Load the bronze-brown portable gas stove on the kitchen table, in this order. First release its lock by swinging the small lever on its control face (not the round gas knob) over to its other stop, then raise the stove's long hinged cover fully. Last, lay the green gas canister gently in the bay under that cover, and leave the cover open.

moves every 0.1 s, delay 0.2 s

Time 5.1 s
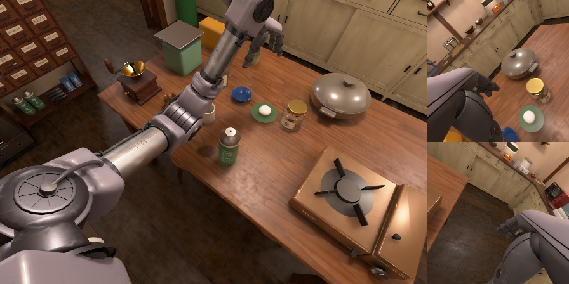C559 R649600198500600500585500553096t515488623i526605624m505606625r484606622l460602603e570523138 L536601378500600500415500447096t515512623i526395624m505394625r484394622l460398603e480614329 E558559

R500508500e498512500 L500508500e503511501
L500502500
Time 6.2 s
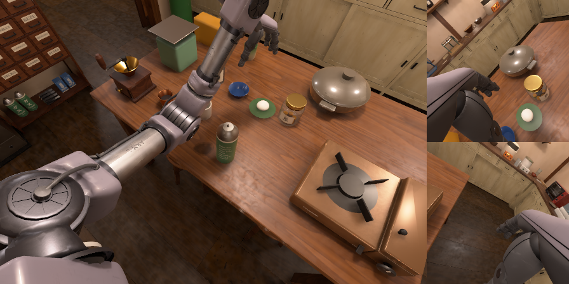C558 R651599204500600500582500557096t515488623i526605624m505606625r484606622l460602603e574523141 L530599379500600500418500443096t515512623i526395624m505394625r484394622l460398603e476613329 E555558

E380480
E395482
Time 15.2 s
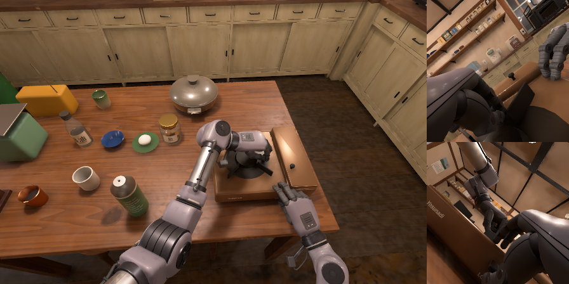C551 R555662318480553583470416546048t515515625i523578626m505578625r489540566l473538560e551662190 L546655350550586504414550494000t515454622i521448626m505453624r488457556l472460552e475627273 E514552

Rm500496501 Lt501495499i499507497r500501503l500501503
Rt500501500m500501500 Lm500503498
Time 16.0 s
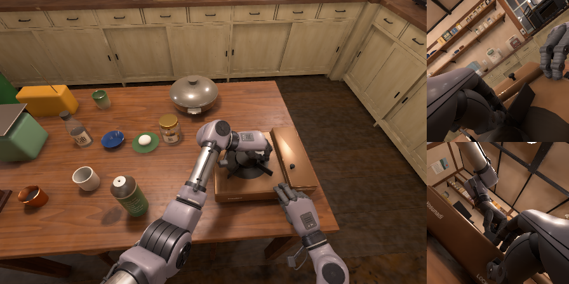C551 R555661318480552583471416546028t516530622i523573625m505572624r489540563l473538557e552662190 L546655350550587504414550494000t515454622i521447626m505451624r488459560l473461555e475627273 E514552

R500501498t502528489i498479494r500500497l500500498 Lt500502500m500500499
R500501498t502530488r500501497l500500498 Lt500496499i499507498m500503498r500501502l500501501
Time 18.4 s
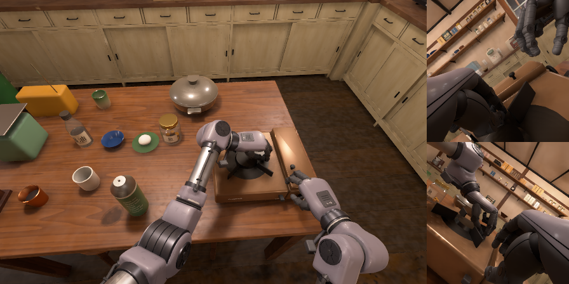C551 R561645319485586550481448584030t515524625i522569625m505569625r489540565l473537559e543657213 L546655350550587504414550494000t515454621i521447626m505452624r488458558l473461553e475627273 E514552

R509490524482504501500 Lt500500501i499507498m500502500r500501502l500501502
R509492525482504501500 Lr500501504l500501503
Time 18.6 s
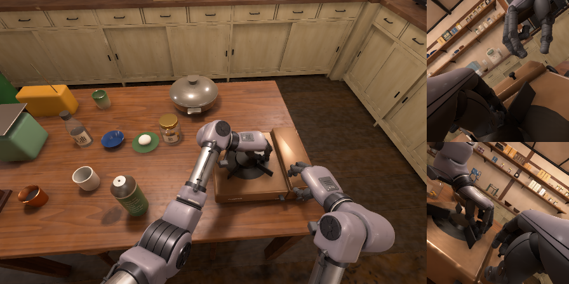C551 R563643324486591538485460591030t515524625i522569625m505569625r489540566l473537559e545653224 L546655350550587504414550494000t515455621i521447626m505452625r488458557l472460552e475627273 E514552

R508497525482505501500 L500503499t500497500i500506498m500501499r500501504l500501503
R506503525484504500500 L499505499t500496499i499507497m500502498
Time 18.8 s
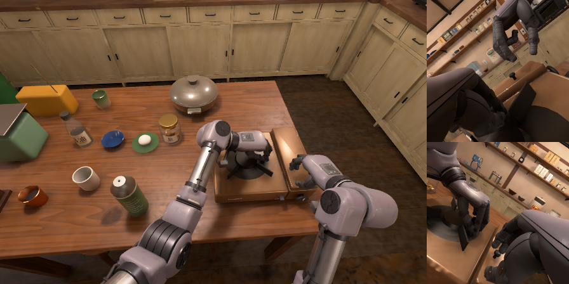C551 R565641329486596525488473596030t515524625i522569625m505569626r489540566l473537560e547647234 L546655350550586504414550494000t515455622i521447626m505452625r488459559l473461554e475627273 E514552

R503509519488503500500t500503499i500498499m500498499 L499507499t501495499
R501512512493502500500t500508498i500496499m500496498r500500499l500500499 L499509498t501494498i499509496m500504497
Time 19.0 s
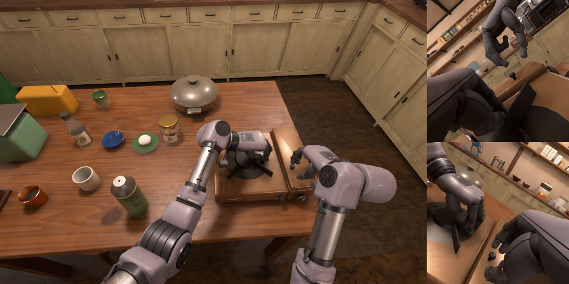C551 R566641333486598516491483598030t515524625i522569625m505569626r489540566l473537560e548644239 L546655350550586504414550494000t515455622i521447626m505452625r488459561l473461555e475627273 E514552

R499514506497501500500t500503500i500499500m500498500r500499500l500501500 L499510498t501493498
R498515503498501500500t500507499i500497500m500497500r500500499l500501499 L499512497i499510496m500506497
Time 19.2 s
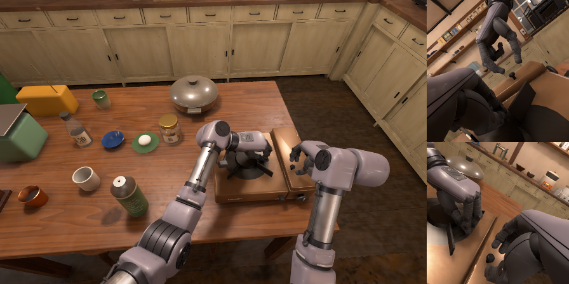C551 R567644337486599507493492599026t515527624i522567625m505567625r489540566l473537560e549639245 L545655350550586504414551494000t515453622i521447626m505451624r489459562l473461556e475627273 E514552

R498512500t501511497i500494499m500495499r500500497l500500497 L499512497t501499500i499509497m500504499
R499507499t500497500i500501500m500501500r500500501l500500501 Li499508497
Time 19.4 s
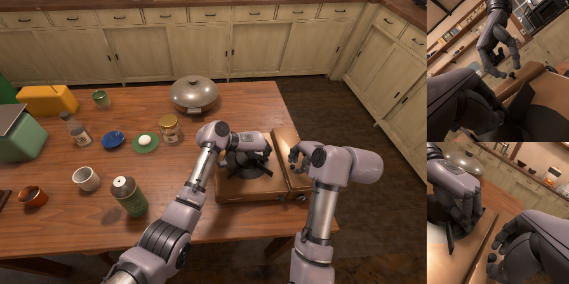C551 R567647337486599506494493600023t515529624i522567625m505566625r489540566l473538559e549638245 L545655350551586504414551494000t515453622i521447626m505451624r489459562l473461556e475627273 E514552

Rr500500501l500500501 Lr500500501
Rt499490502r500500502l500500502
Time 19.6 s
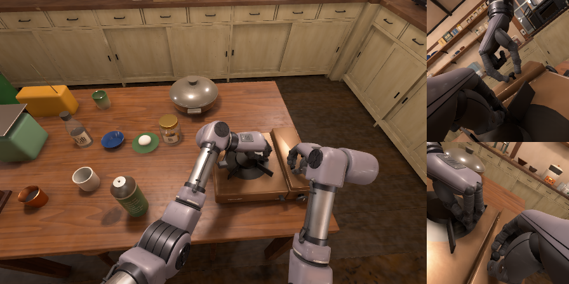C551 R566649338486599505494494600014t516535622i522563624m505563624r489540564l473538558e549639245 L545655350551586505414551494000t515453622i521447626m505451625r489459562l473461556e475627273 E514552

Rt499496501 Ll500501501
Rt499497501 L499513496
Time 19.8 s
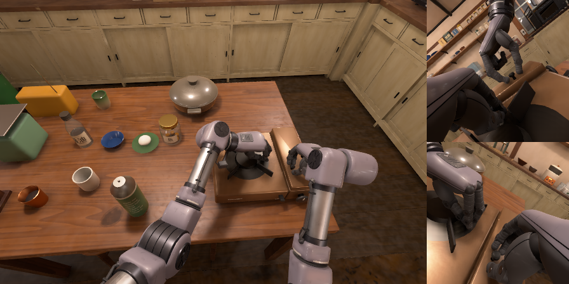C551 R567649338486599506494493600024t515528624i522567625m505567625r489540566l473538559e549639245 L545655350551586505414551494000t515453622i521447626m505451625r489459562l473461556e475627273 E514552

Rt500500501i500499500m500499500
Rt500504500i500496500m500496500
Rt500505500
Rt500505500i500496500m500496500
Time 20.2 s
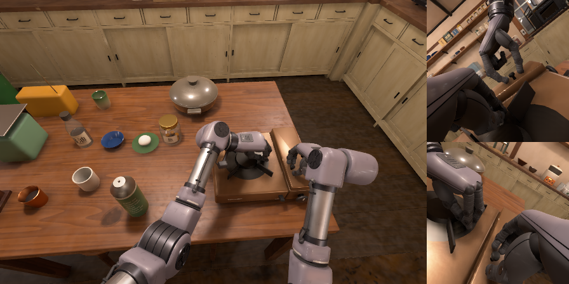C551 R567649338486599506494493600025t515527624i522567625m505567625r489540566l473538560e549639245 L545655350551586505414551494000t515453622i521447626m505451625r489459562l473462557e475628273 E514552

Rt500504500i500496500m500496500
Rt500504500i500496500m500496500
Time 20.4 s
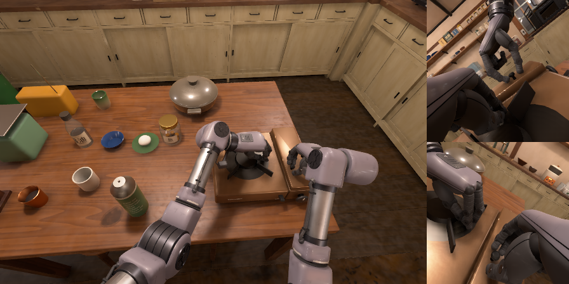C551 R567649338486599506494494600020t515529624i522565625m505564625r489540566l473538560e549639245 L545655350551586505414551494000t515453622i521447626m505451625r489459562l473462557e475628273 E514552

Rt500504500i500496500m500495500
Rt500504500i500501500m500495500
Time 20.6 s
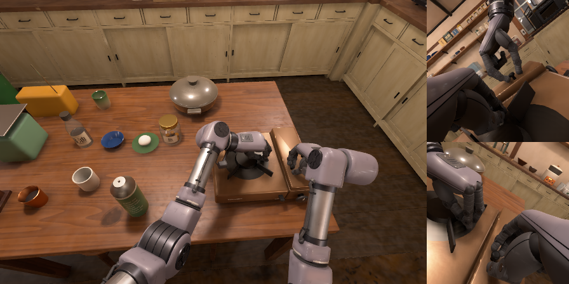C551 R567649338486599506494494600015t515532624i522562625m505561625r489540566l473538560e549639245 L545655350551586505414551494000t515453622i521447626m505451625r489459562l473462557e475628273 E514552

Rt500504500m500495500
Rt500505500m500495500
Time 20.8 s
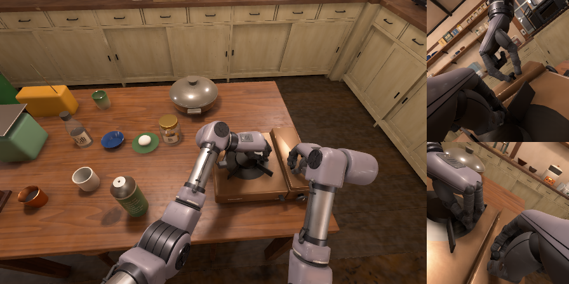C551 R567649338486599506494493600011t515534624i522561625m505559625r489540566l473538560e549639245 L545655350551586505414551494000t515453622i521447626m505451625r489459562l473462557e475628273 E514552

Rt500500499m500495500
Rt500502499m500497500
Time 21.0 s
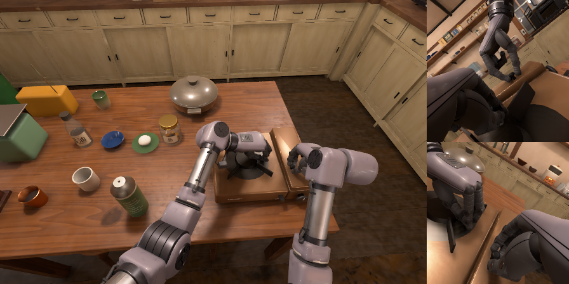C551 R567649338486599506494493600009t515535625i522563625m505556625r489540566l473538560e549639245 L545655350551586505414551494000t515453622i521447626m505451625r489459562l473462557e475628273 E514552

Rt501516494i499493498m500494496r500500499l500500499
Rt503530487i499486495m500489492r500500497l500500497
